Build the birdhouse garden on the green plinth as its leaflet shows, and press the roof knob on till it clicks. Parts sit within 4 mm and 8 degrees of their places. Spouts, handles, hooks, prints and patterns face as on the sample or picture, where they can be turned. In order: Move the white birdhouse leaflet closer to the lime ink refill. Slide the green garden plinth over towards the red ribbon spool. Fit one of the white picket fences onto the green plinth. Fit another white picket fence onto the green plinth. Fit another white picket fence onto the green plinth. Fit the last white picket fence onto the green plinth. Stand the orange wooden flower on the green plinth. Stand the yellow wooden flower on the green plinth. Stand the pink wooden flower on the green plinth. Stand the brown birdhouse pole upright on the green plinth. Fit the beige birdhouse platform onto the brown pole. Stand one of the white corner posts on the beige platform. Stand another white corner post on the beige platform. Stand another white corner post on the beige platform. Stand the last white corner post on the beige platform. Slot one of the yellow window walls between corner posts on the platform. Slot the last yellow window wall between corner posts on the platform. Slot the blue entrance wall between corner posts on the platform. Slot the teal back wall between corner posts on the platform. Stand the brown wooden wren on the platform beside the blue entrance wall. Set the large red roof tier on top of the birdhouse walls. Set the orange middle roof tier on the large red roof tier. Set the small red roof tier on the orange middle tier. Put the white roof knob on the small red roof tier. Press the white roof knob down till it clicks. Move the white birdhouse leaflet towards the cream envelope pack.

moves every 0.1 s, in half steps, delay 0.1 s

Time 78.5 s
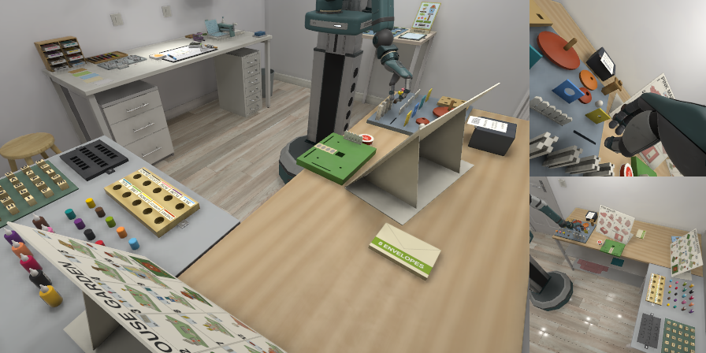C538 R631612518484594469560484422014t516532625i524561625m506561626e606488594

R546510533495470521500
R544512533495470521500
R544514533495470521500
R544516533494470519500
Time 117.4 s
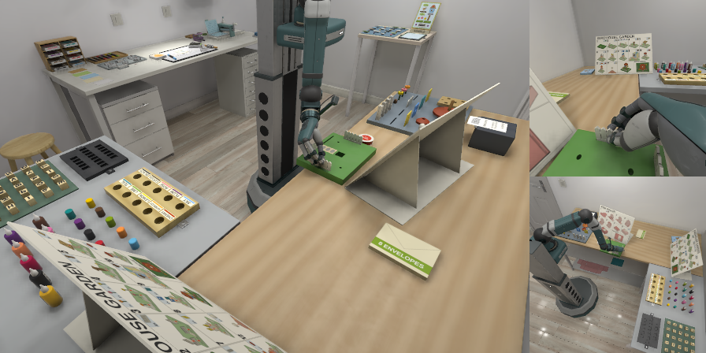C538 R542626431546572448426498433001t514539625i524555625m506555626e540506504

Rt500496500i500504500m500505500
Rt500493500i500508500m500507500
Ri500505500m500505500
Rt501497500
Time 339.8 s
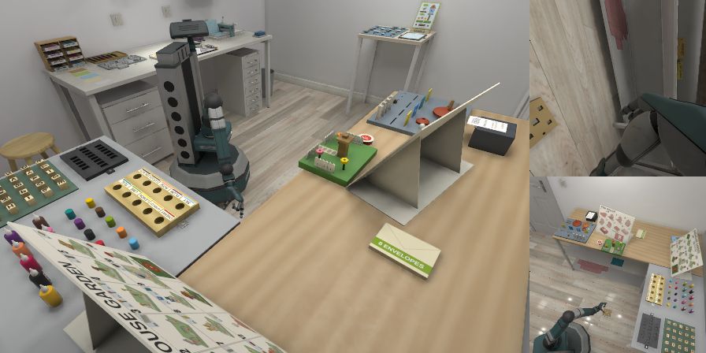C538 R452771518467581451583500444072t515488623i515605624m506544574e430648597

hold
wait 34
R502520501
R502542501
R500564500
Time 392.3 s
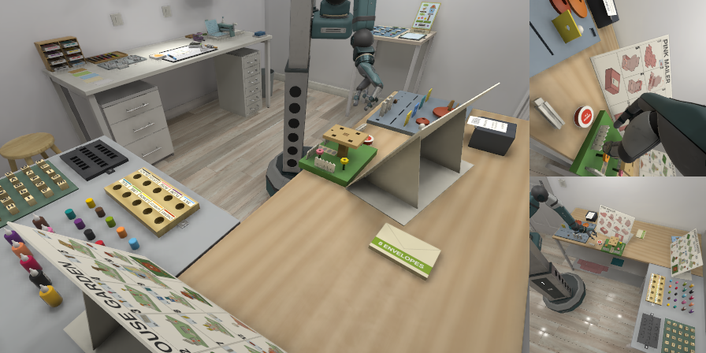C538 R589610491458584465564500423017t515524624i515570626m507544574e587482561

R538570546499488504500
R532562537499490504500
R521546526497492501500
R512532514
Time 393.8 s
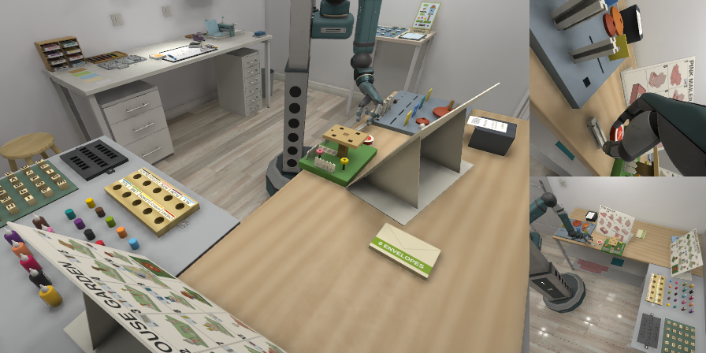C538 R596629500459582460570500429016t515525624i515570626m507544574e593498553

R499530502
R500522500
R500512500
hold
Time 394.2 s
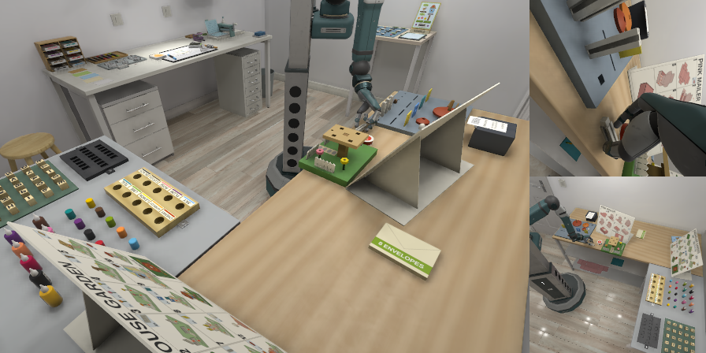C538 R595635499459582460570500429016t515525624i515569626m507544574e593502551

hold
Rt500505500i500494500
hold
Ri500493500
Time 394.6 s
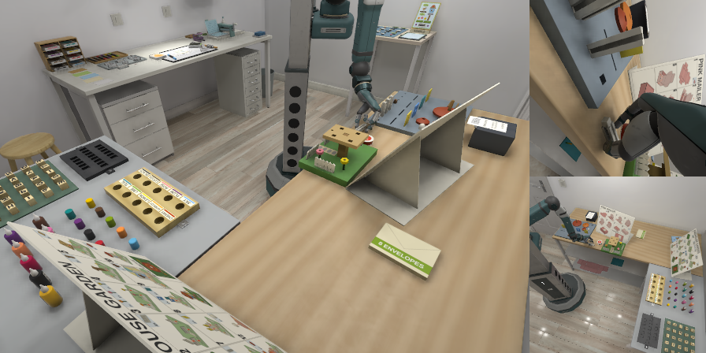C538 R595635500459582460570500429012t515528624i515567626m507544574e593502551

Rt500504500i501491499
R499502502t500504500i501491499
Rt500504500i501491499
Rt500504500i501493500
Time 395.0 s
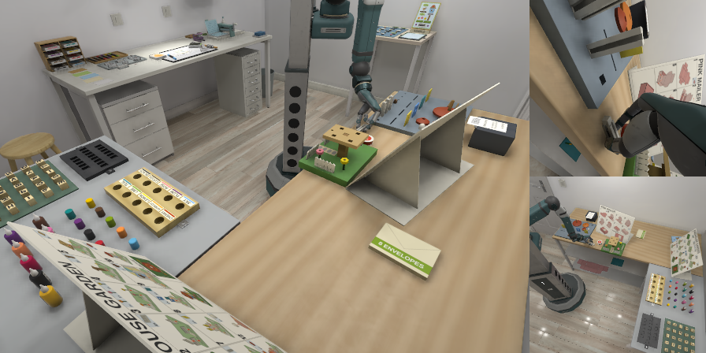C538 R596635499459582459570500429005t515532625i515561626m507544574e593502551

Rt501502499i501495498
Rt501506498i501492497m500500498
Rt501508497i502491496m500500497
Rt501509497
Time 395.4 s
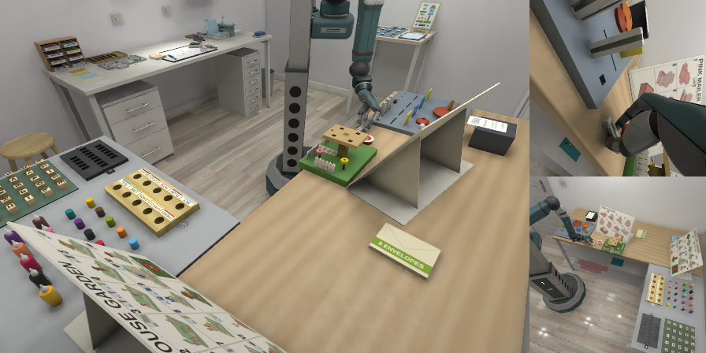C538 R596635499459582459570500429004t515533624i516559626m507544572e593502551

Rm500500497
Rt500508498m500500497
Rm500500497
hold
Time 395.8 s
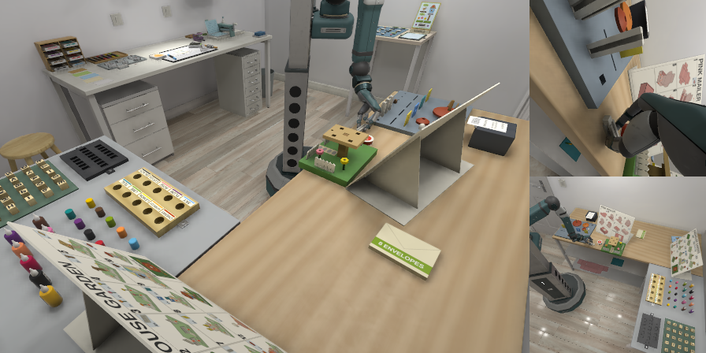C538 R595635499459582459570500429003t515534624i516559625m507544569e593502551

Rt501507498m500500497
hold
R499502502503502499500
R500502500506506494500m500500497
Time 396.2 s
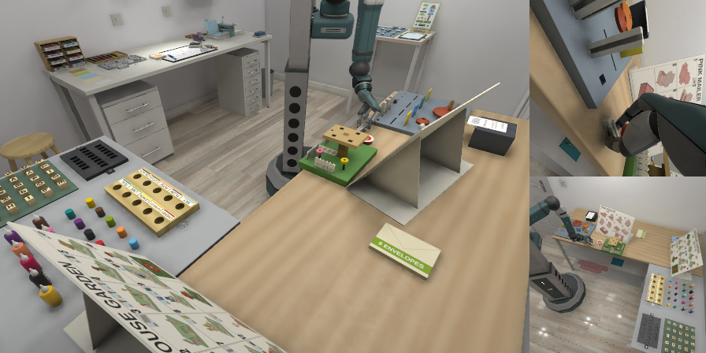C538 R595635499459582460570500429003t515534624i516559625m507544566e593502551

R498502499510512488500
R499502497514518483500
R499502496517522480500m500501498
R497502495517526478500
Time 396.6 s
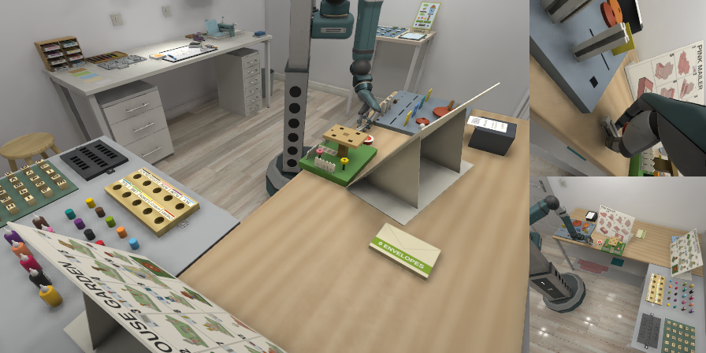C538 R596635499465589472561499421004t515533624i516559625m507544563e592500552

R497502495515528478500
R497502497514530477500
R497504497514530477500
R497504497512530476500
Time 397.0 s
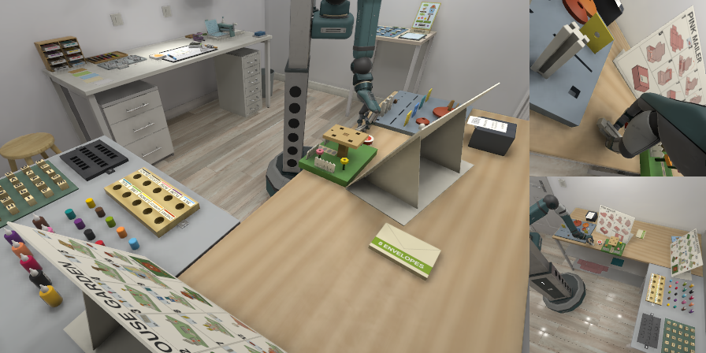C538 R596635499476596487543499410004t514533624i516558625m507545562e590498552

R497504497512532476500
R497504497509532478500t503509498i500494499
R497504497507532477500
R497504497505532477500
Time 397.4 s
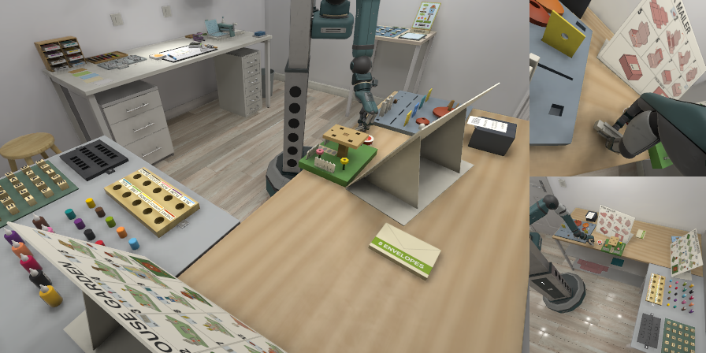C538 R596635498490599497521499402004t514532624i516557625m507545562e589498553

R497504497503532478500
R496504499501532477500
R496504499501534477500
R496504501501534477500
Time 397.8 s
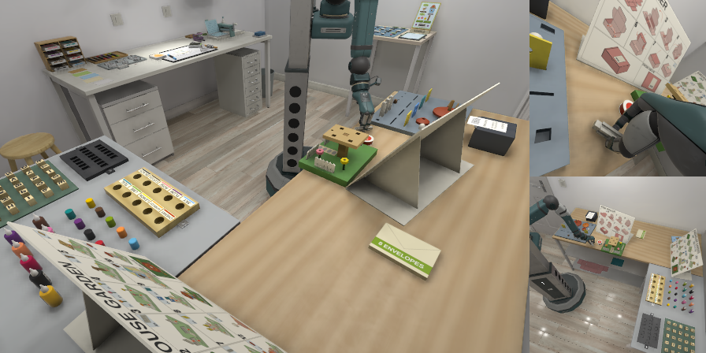C538 R596635498507600499498499400004t514533624i516558626m507545562e588498552

R496504501499532477500
R497504501497532476500
R497506501495532475500
R499506504493530475500t504508498i501493498
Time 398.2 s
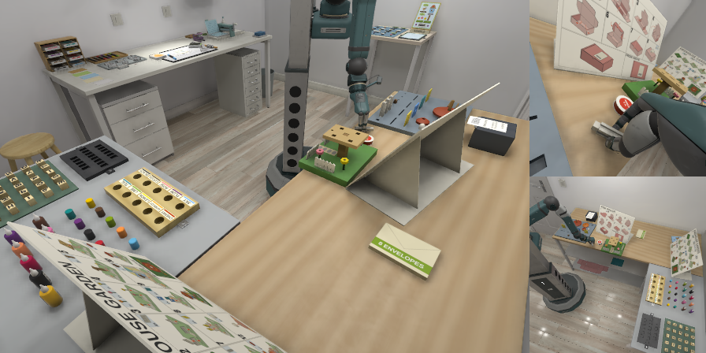C538 R596635498523597494475500403004t514533624i516559626m507545562e586499552

R499506504491530474500
R499508504489530474500
R499508504489528475500
R498508506487526475500
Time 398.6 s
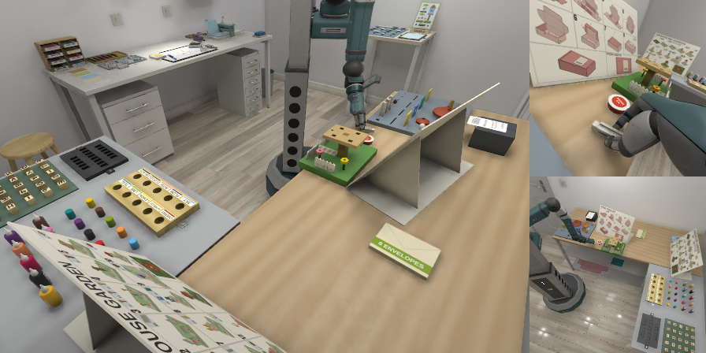C538 R596635498537591480455499411004t517533624i516559626m507545562e586502551

R498508506485526474500
R498508506483524474500
R501510504483522474500t500508498
R501510504481520473500
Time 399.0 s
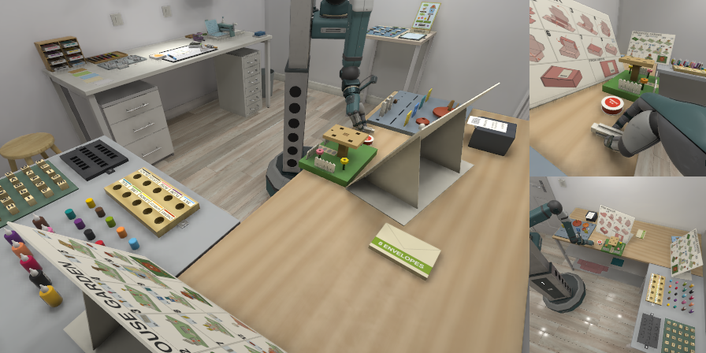C538 R596635498548579462440498420004t517533624i516559626m507545562e585508549

R501510504479520472500
R501510504479518472500
R501508504483514476500
R501502503488508484500
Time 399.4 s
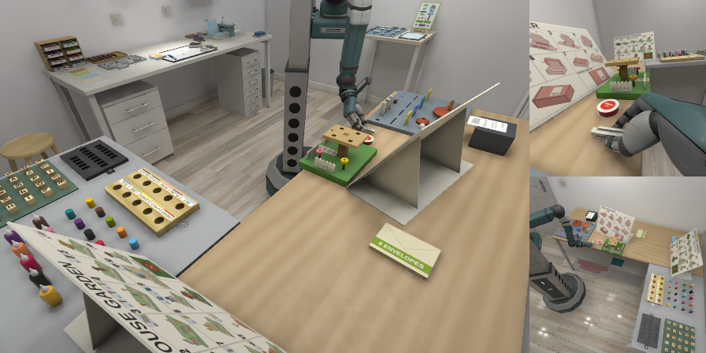C538 R596635498556562445430499428004t516533624i516559626m507545562e585517547

R500494500494504492500
R500480500t500507498
R500468500t500504499i501495498m500500502
R500468500m500499503
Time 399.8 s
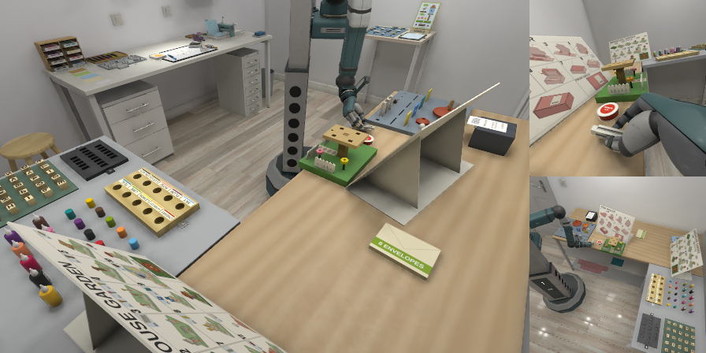C538 R596632498557559443429500430004t516533624i516559626m507545563e585515547

R500472500m500499504
R500480500t499504499i500496499
R502488501
hold
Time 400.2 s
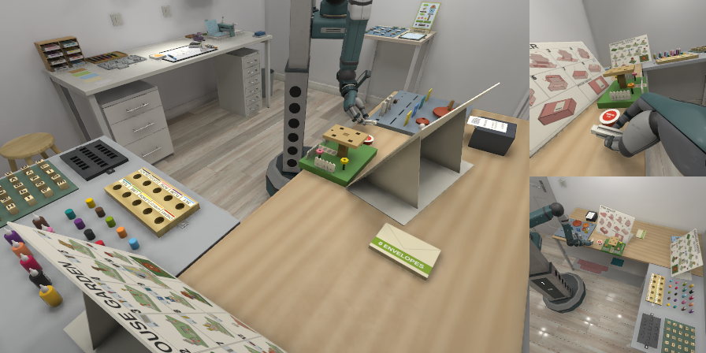C538 R596627498557559443429500430004t516533624i516560626m507544566e585510548

Ri501495499m499500502
hold
hold
hold
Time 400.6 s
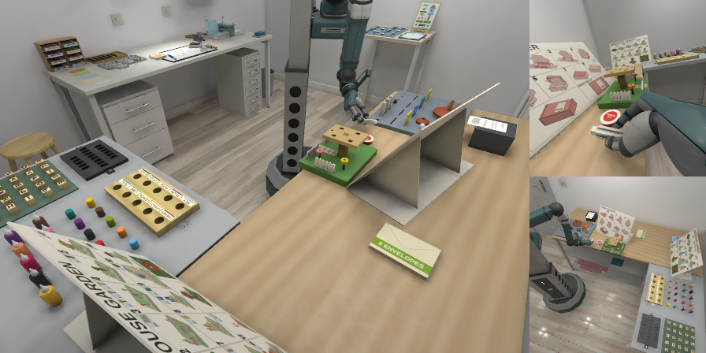C538 R596627498557559443429500430004t515533624i516559626m506544568e585510548

R495480496499500504500
R490460493499498508500
R476452484500494519500
R464452474501492530500
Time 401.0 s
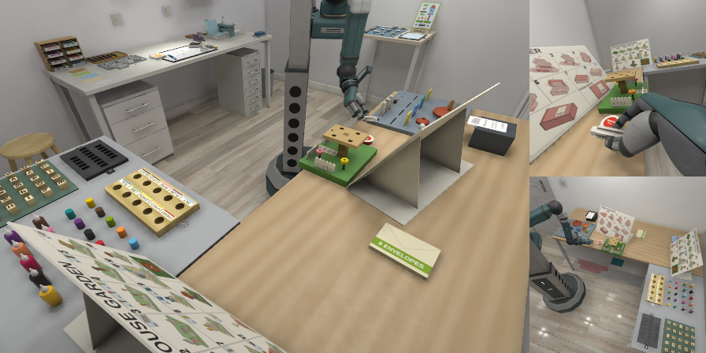C538 R593621496554563443430495428004t515533624i516559626m506544568e584503550

R455456469501490536500
R451460468501490538500
R450462467501490538500
R449464469501490536500
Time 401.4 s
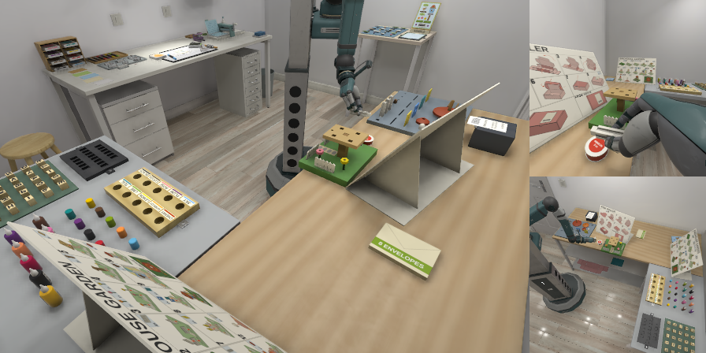C538 R583612490539576447440478423004t515533624i516559626m506544568e578494554

R447464469503490537500
R447464469503490537500
R445464470503490537500
R446466470505490537500
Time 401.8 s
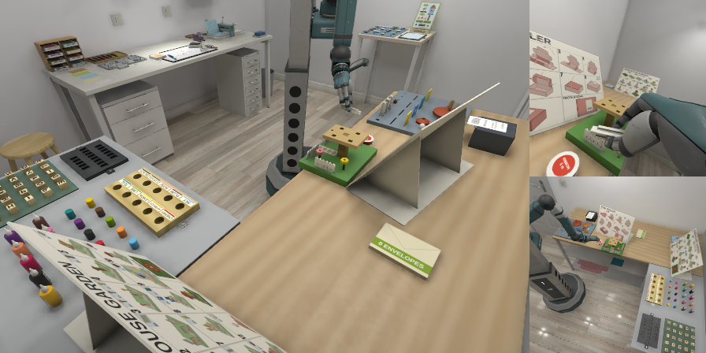C538 R571605483521585451453465419004t515533624i516559626m506544568e574487558

R445468470505488537500
R444470472505488537500
R442470471505490537500
R444472472507488536500t501505499i501494498
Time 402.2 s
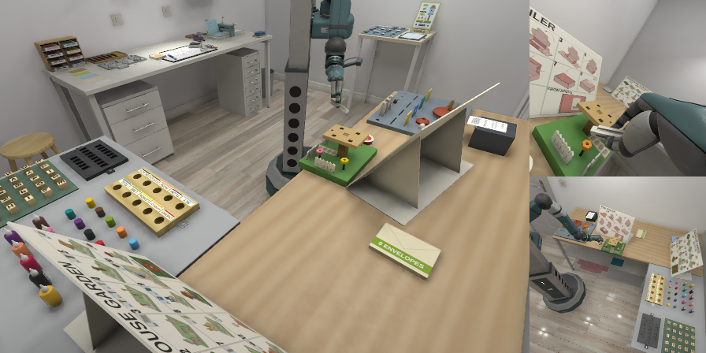C538 R559599477501590456471458414004t515533624i516559626m506544568e570484561

R443476474507488536500t501506498m500500499
R443478474507488536500t501507498i501493498m500500498
R441482473507488536500t501508498i501493498m500500497
R441484475507488536500t500507498
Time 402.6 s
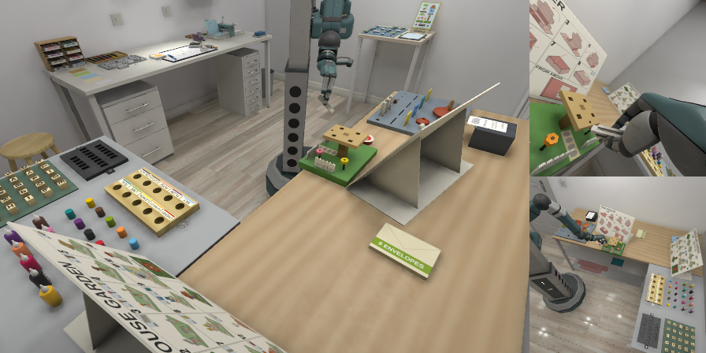C538 R546594471481590460491458410004t516533624i516559626m506544566e566483563

R443488476507488536500
R442490477509488537500t501508498i501492498m500501498
R443492476510488535500
R443494476510488535500t501507498i500493498
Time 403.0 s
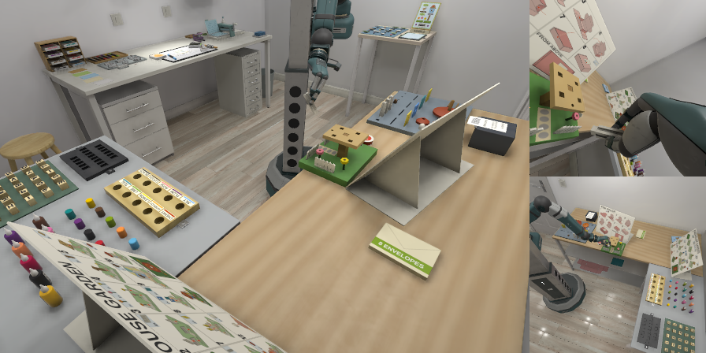C538 R533592466461585464509464407004t515533624i516559626m506545564e562485562

R444498478510488535500i501492497
R444500478510488535500t501508498
R444500478512488535500m500500499
R446504479512488535500
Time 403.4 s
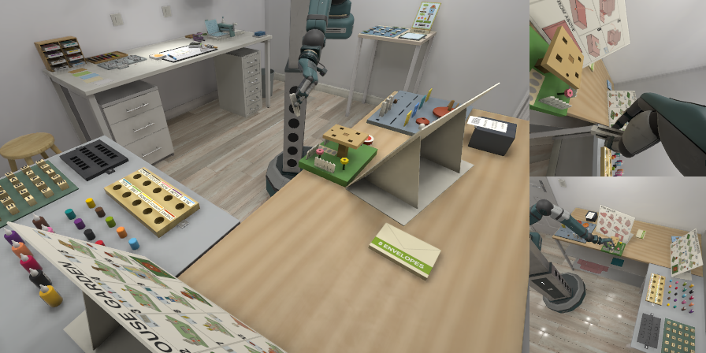C538 R521592461444576466526476406004t515533624i516558625m506545564e558489561

R452504480509488530500
R459504485509490526500
R470502488507494519500t501507498i501494498
R479502493505496512500t501506498
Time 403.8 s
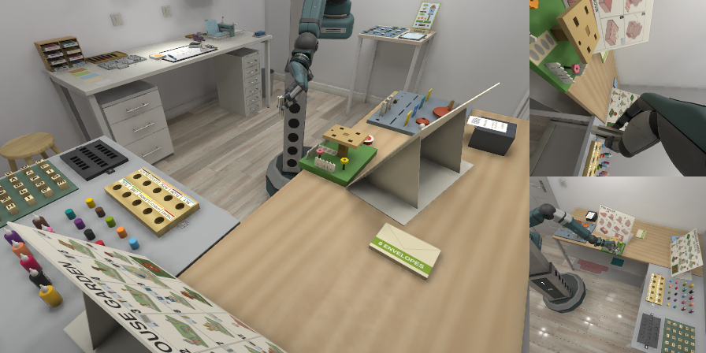C538 R512592458433566466536489408004t515533624i516559626m506545563e555494559

R489502496502498507500t501504499i500496499m500499502
R494500498m500499503
R498500499499500502500m500499504
hold
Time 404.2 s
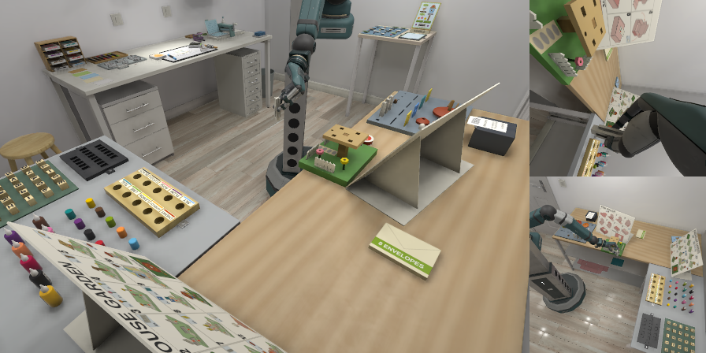C538 R510592457431564465538491408004t516533624i516559626m506544566e555495559

hold
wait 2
B499500503
B494500514
B487500529
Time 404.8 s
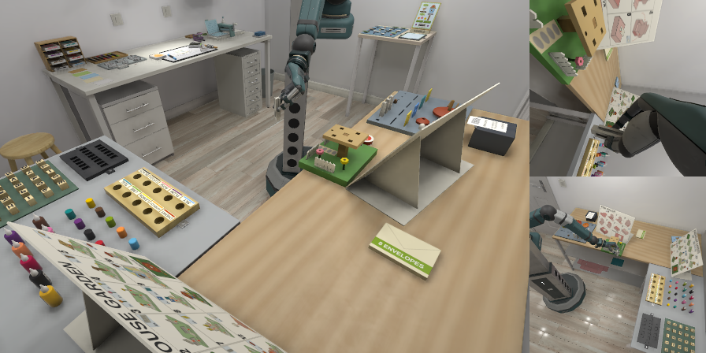C538 R511592457432564465538491408004t516533624i516559626m506544567e555495559

R500500500 B481499544
R500500500 B476499556
B471498565
B468498571
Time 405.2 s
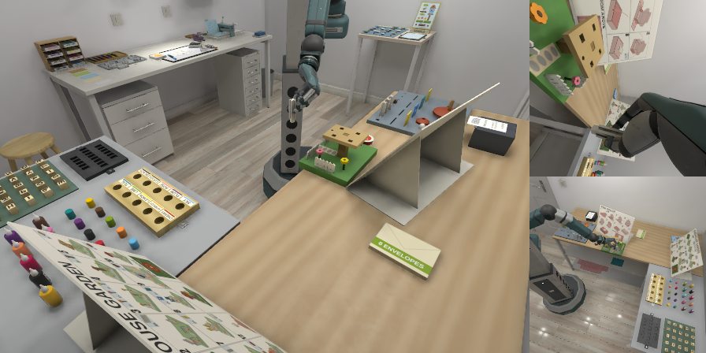C538 R527592452437564456551491414004t516533624i516559626m506544567e557495558

R500500500500500500500 B467498574
B468498574
Rt500505499m500500501 B469498571
B472498564
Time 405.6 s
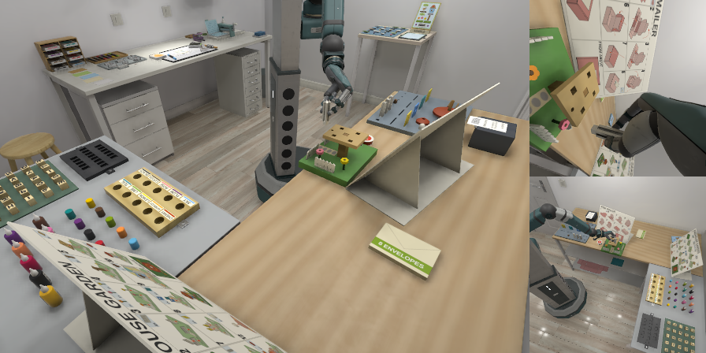C538 R554592448448564443568490427004t516533624i516559626m506544567e560495559

B476499554
B481499542
B487499529
R500498500 B494500514
